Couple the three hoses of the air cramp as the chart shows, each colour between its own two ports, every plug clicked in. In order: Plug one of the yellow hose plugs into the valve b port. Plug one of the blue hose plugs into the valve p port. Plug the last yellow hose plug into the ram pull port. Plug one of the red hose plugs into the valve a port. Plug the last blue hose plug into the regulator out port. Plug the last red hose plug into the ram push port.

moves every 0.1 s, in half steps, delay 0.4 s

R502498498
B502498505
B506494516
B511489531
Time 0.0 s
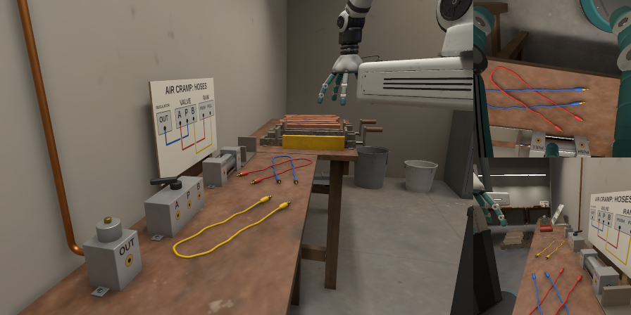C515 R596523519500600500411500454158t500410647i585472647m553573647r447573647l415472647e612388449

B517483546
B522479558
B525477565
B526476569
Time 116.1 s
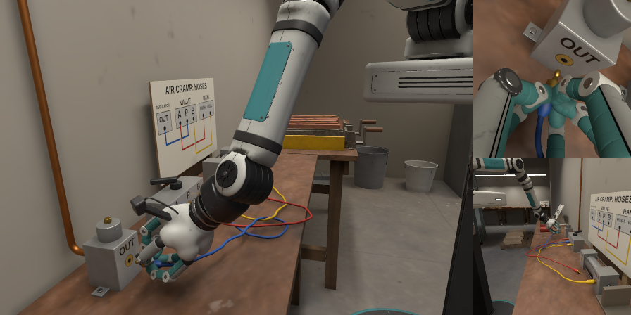C515 R458580373431569524551523583005t500490639i507497637m505507638r497513641l488489641e547451390

hold
R498496502500504500500
R494498503500510498500
R489498505
R489498507
R489498507
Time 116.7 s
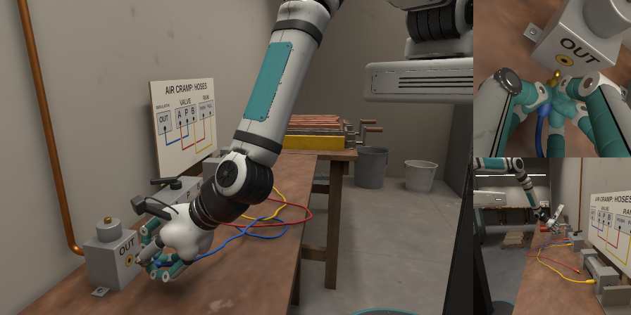C515 R457579373432569524552523582005t500490639i507497637m505507638r497513641l488489641e547451390

R487498506
R487498505
R489498505
R487496505
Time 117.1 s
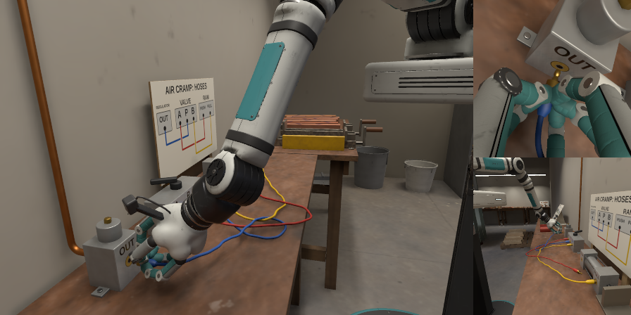C515 R455580374433569527555522581005t500490639i507497637m505507638r497513641l488489641e546452390

R485496506
R485498506
R485498506
R481498508
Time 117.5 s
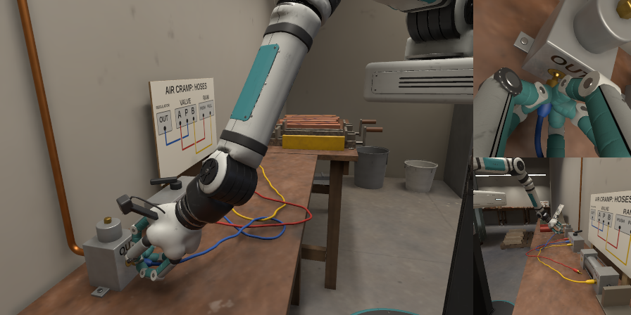C515 R452580374433569527555522581005t500491639i507497637m505507638r497513641l488489641e545454391

R479496508r515471471
R477496509t500515488
R477496509
R481498508m485478477
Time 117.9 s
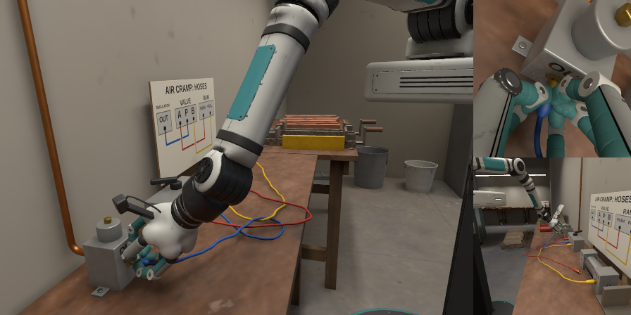C515 R451580375433570526555522581005t500491639i507498637m504507638r496513641l488489641e545455392

R483498508
R489498505
R498498504
R504496502
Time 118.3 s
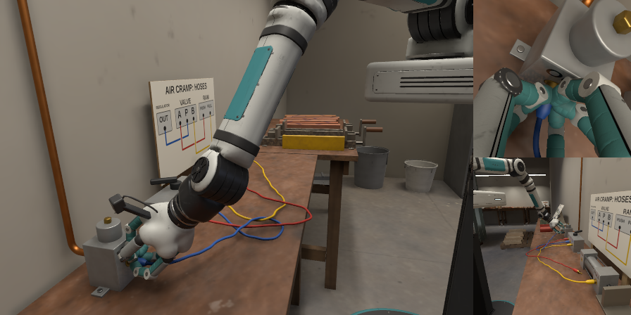C515 R450580375433569527555522581005t500491639i506498637m504507638r496513641l488489641e544455392

R508496501
R508496501
hold
hold
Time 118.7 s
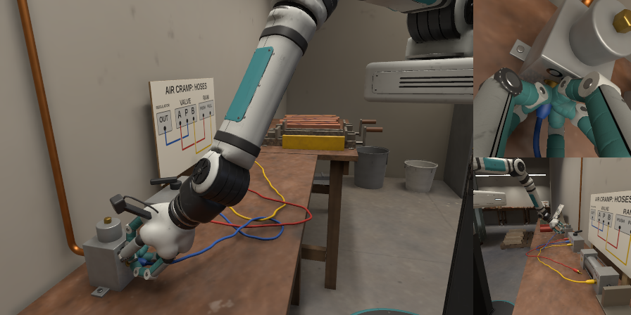C515 R450580375433569527555522581005t500491639i506498637m505507638r497513641l489489642e544455392

R504498500t500512490i480507483m487481481r514475476l527516475
R502498502t500499499i496502496m496495495r504489491l511509490
R500498502t500483506i516495507m509513506r491507503l490500502
Rt500478508i524493509m514520509r486514506l482497505
R504496500i527492509m514518508r487513505l482497505
R506494499t500490503i530491509r488509504l484501504
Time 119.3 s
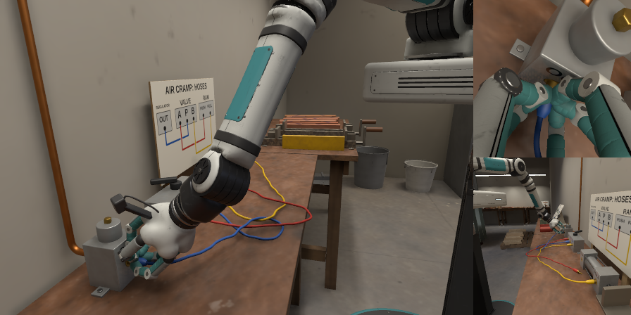C515 R450580375433569527555522581005t500491639i507497637m505507638r497513641l489489642e545454392

R508492499i529491508r492505501l493503501
R510492499i528491507r493503501l498503500
R512488499i526491505
R516484500
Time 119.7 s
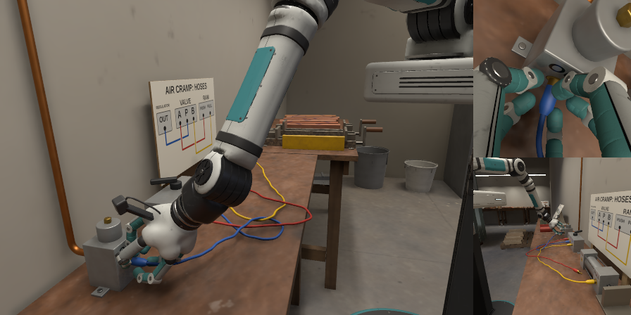C515 R451580375433569527555522581043t500469647i517495641m517524646r485525646l473487646e545454391

R517472508498502500500
R516462520498504500500i513495503
R519452541496506500500i507497502r499500500
R527452558496508500500i491503499r502499500
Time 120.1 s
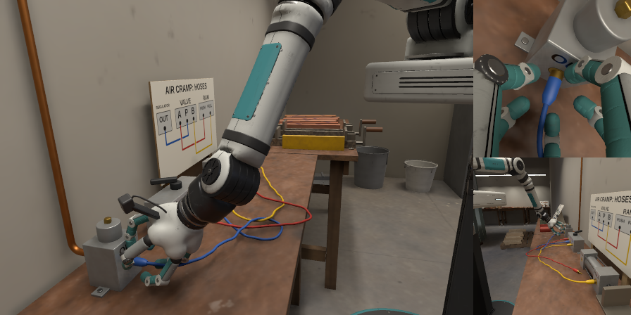C515 R454578374433569527555522581050t500467647i535489646m519526647r480527647l469490646e546451390

R533462577496512502500i484505497r503498499
R535474591494514501500i485505497
R537486597494514503500r502499500
R534492599494514503500
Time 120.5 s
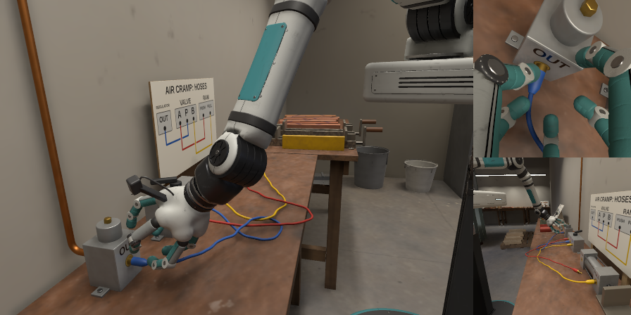C515 R457572378433569527557524579051t500467647i548484650m519526647r478528647l469490646e547443393

R534496599494514503500
R534496599494516503500
R533496597496516503500
R533498597496516503500
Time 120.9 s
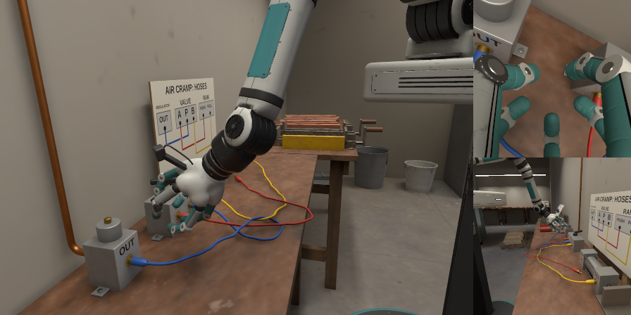C515 R464566397435570530563528572050t500467647i533489647m519526647r480527646l469490646e547431401

R534496599493518505500
R534496599493518505500
R535496597495516505500
R533496597495516507500
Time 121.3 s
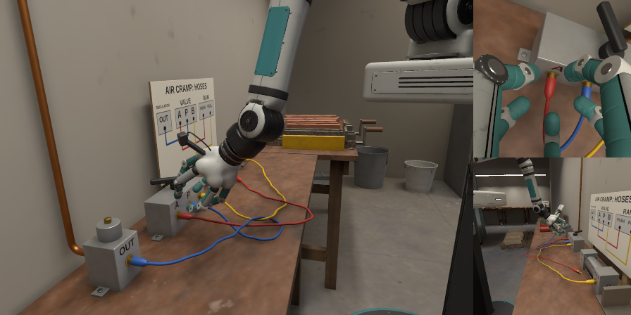C515 R472565421437570534571534562049t500467647i532489647m519526647r481527647l469490646e545425413

R535496597495518507500
R535496597495518507500
R535496597495516507500
R535496597495516505500
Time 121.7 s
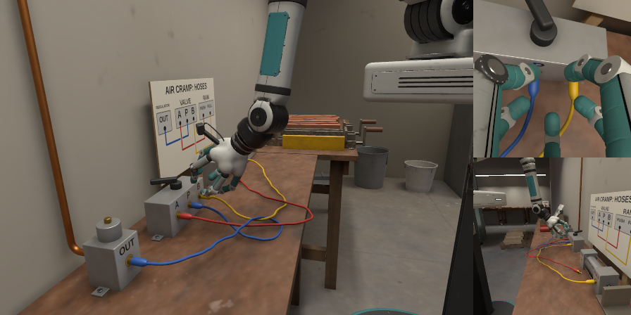C515 R478565440439569538576539553049t500467647i532489647m519526647r481527647l469490646e544423422

R532496599497516506500
R535496597497516508500
R535496597497516508500
R535498597497514506500
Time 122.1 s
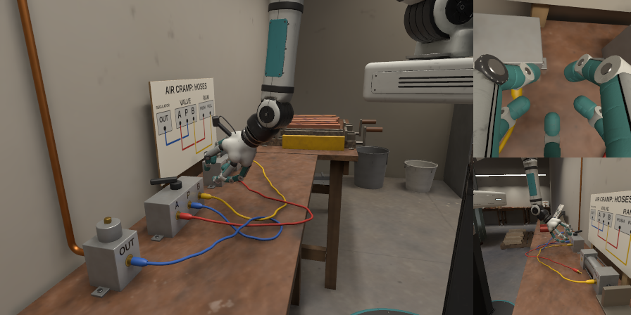C515 R485564461440568542579545541049t500467647i532489647m519526647r481527647l469490646e543422436

R535506597499512506500
R533514595499512506500
R529524580499510506500
R523532561500508504500
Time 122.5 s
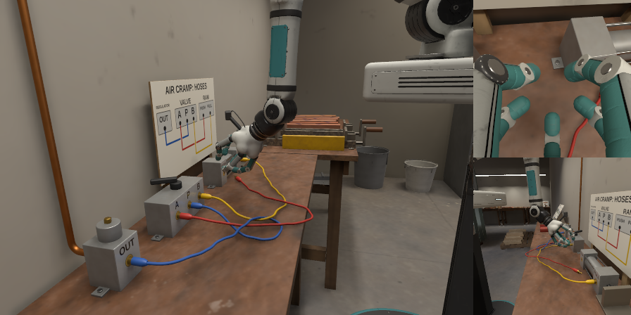C515 R492564483442566547581550530049t500467647i532489647m519526647r481527647l469490646e544422451

R515532540500506502500
R511526526500504502500
R507514511500502502500
hold
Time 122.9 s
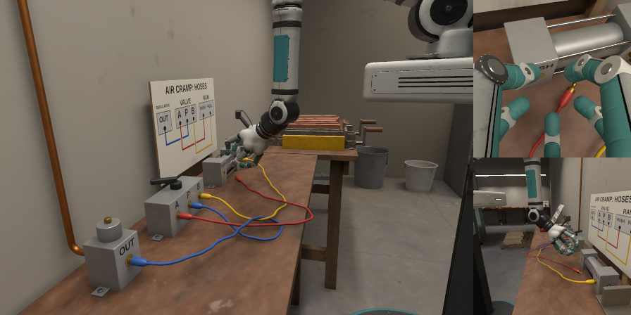C515 R499567503443564551581554522049t500467647i532489647m519526647r481527647l469490646e546426466

R502498500
hold
R502500502t500502500i499501500m499499500r501498500l501500500
R499510506503500492500t500502499i497501499m498498499r502497499l502501499
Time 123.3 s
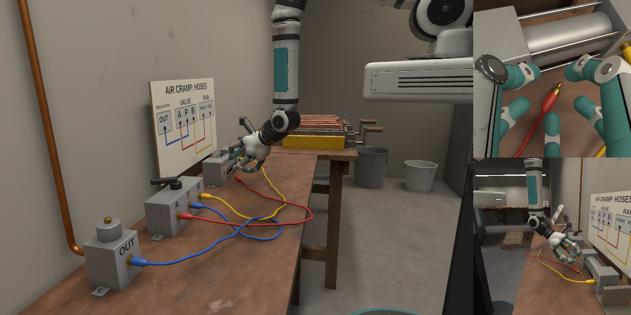C515 R501573509444564553581555519049t500467647i532489647m519526647r481527647l469490646e545432472

R497520510508500483500t500510496i488504495m492489495r508489494l512504495
R495524511511500477500t500501500i498501500m499499500r501499500l502501500
R495526511513500475500t500504499i494502498m496495498r504494498l506502498
R497526508513500477500t500496502i504499503m503505503r497505503l496499503
R500528504510500481500i503499502
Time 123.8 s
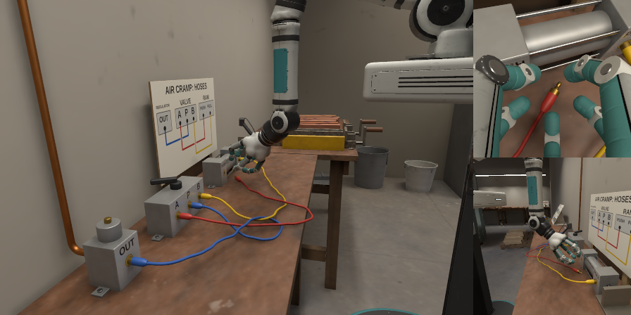C515 R500575510447565554583551520045t500469646i530490646m518525646r482525646l470490646e544433471

R500524504507500491500m503504502r497504502
R502520502
R502514500
R502512500t500501500i498500500m499498500r501498500l502500500
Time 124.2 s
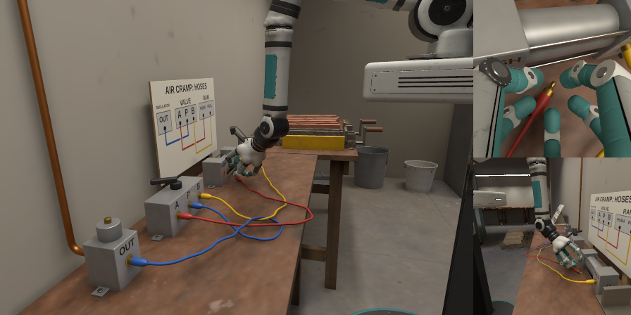C515 R499581512457568560590536524036t500473645i525492645m515521645r485520645l475492644e541437469

R502508500t500505500i496501500m497496500r501497500l504501500
R502508502t500508497i488504495m492490495r504491496l512504495
R502506502t500520490i473509484m483477484r513478486l527509484
R502506502t500527483i464512473m478469473r519471475l536512473
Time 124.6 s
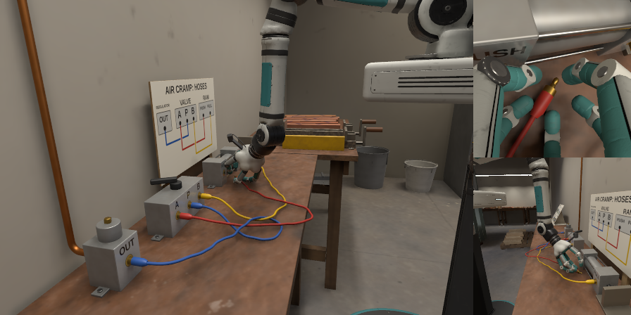C515 R499586512460568562592531525043t500470646i528491647m518524647r485523646l472491647e539442468

Rt500517490i477507484m486480484r512477483l526511482
R502500500t500504498i493503497m494492495r505484491l513512491
R502500498t500498502i502501502m497498500r499491496l506509496
Rt500492504i510498506m502505504r494497501l497506501
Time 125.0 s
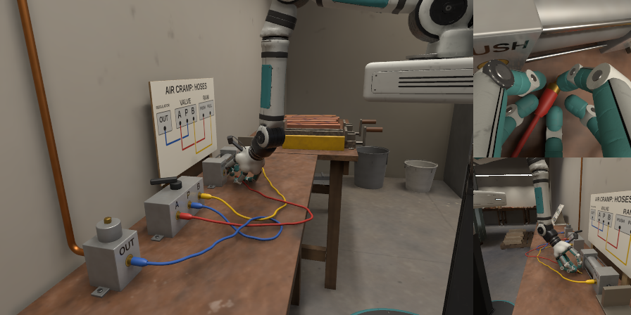C515 R499587512460568562592531525021t500480643i516495642m510514642r493516642l482492643e539443468

R502500500t500488505i516497507m505510506r490503503l491504504
Rt500492504i512498506m503508505r492501503l494504503
Rt500509496i490504494m492492494r502486493l513509492
Rt500525486i470510478m481475478r512474480l531514476
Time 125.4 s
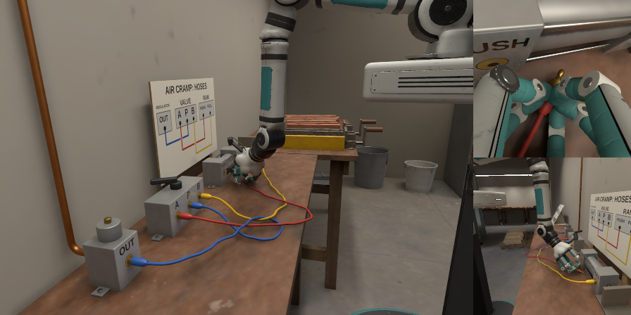C515 R499588513460568562592531525009t500487640i507496637m506508639r496514641l488490641e539445469

R504502500500500500500t500529480i464512468m478470467r516468469l537516466
R502496500t500519486i475509477m482477474r514469470l531518470
R502484500r514470471l530519470
R502472500t500516487m483478475
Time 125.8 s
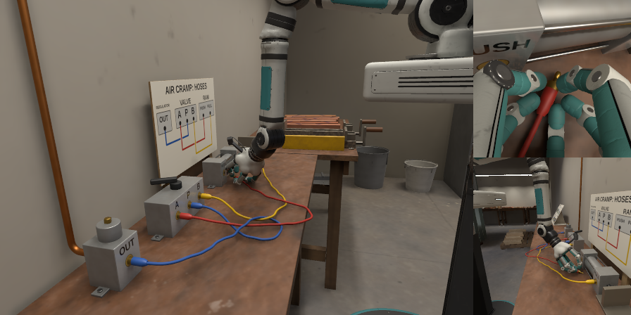C515 R499588513460568562592531525013t500484642i513496640m507510642r496514642l485491643e539445469

R502462500
R504458500
R502460502
R502466502i476509478
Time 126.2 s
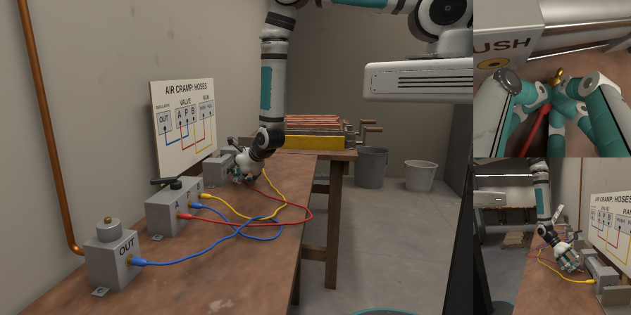C515 R499587512460568562592531525005t500490639i507497637m505507639r498513641l489489641e539444468

R502478500
hold
hold
hold
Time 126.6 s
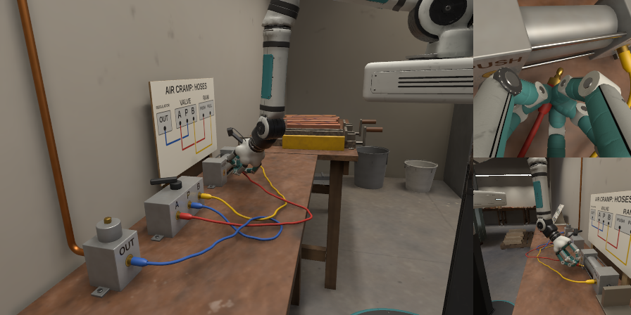C515 R499578513460568562592531525005t500490639i507497637m505507639r498513641l489490641e542434467

R504500497500492500500
R505500491500484498500
R508502485498476496500m484478475
R508502483498470496500
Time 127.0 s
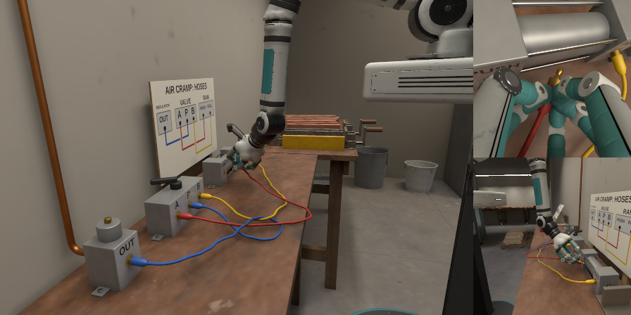C515 R499576512460568562592531525005t500490639i507497637m505507639r498513641l489490641e542434467

R508502483500468496500
R508502485500466496500
R508502487500466496500
R508502487500468496500
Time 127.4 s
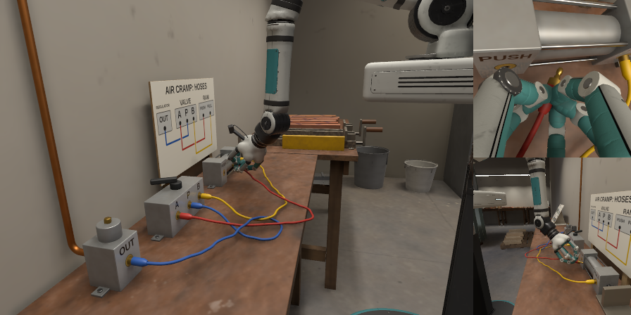C515 R500577509452569554587529540005t500490639i507497637m505507639r498513641l489490641e544433470

R506502487500468496500
R504502486500468496500
R504502486500470496500
R501502488500474496500
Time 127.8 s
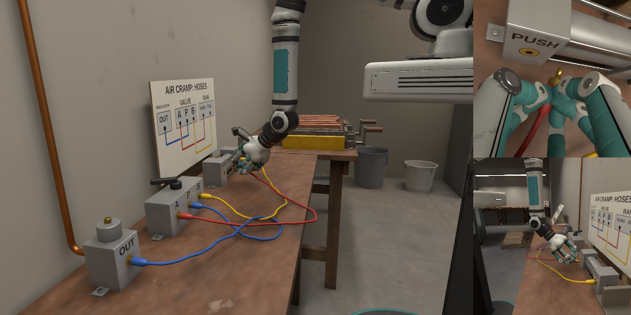C515 R501578506444570543577526558005t500490639i507497637m505507639r498513641l489490641e545432474

R499500492500480498500
R495500493500482498500
R494500497500486498500
R496498500500492500500
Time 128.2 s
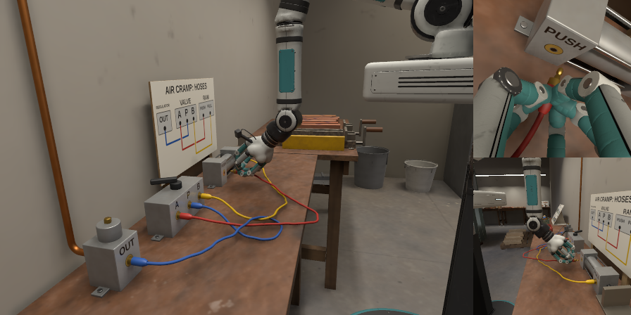C515 R501579502437572529561522576005t500490639i507497637m505507639r498513641l489490641e548432479

R498498502500496500500
hold
hold
hold
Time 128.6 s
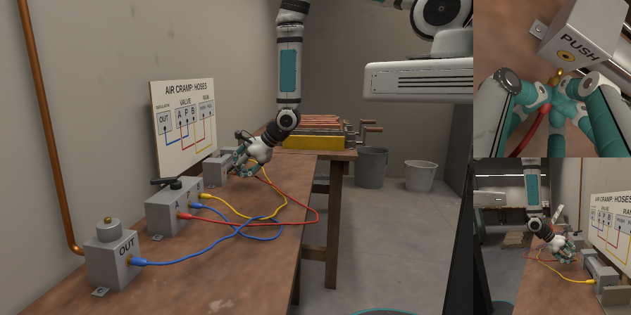C515 R499579501436573523554521582005t500490639i507497637m505507639r498513641l489489641e549432481

R500498500500500502500
R496498502
R494498503502500502500
R492498503
R490498503
R487498505
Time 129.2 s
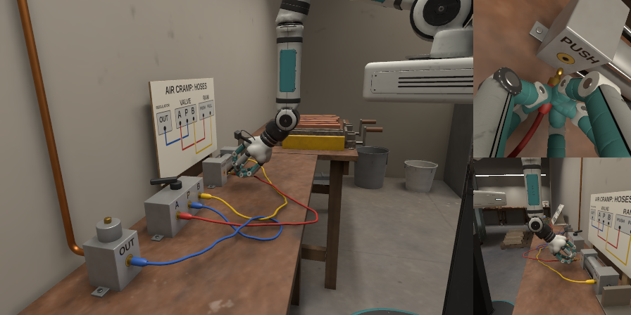C515 R498579501435573522553521582005t500490639i507497637m505507639r498513641l489489642e549433481

R489498505
R491498505
R489496505
R485496506
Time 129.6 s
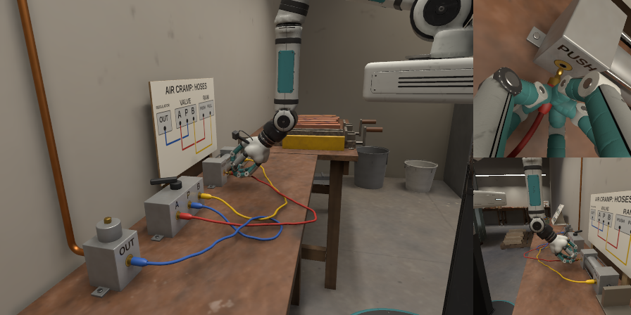C515 R496579502435572523552521582005t500490639i507497637m505507639r498513641l489489642e549433481

R483496506
R485498506
R483496506
R481496508
